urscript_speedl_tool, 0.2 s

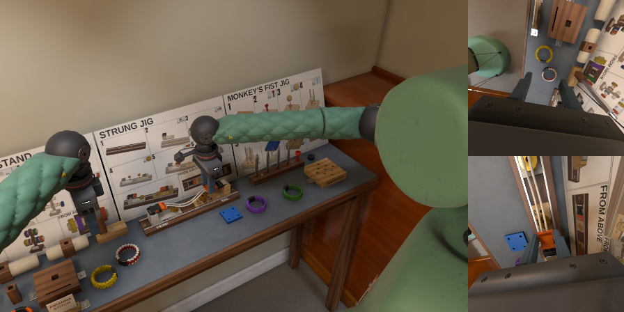R -95 798 947, -1 100 0, -51 -1 86, 30. L -356 668 665, 0 100 0, -51 0 86, 54. Camera 871, -1 58 81, 100 2 0

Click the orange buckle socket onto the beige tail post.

speedl(in_tool([-0.017, 0.001, 0.003, 0.00, 0.00, 0.00]), a=5) # right
rq_move(210) # right
speedl(in_tool([0.003, 0.000, 0.001, 0.00, 0.00, 0.00]), a=5) # left
rq_move(129) # left
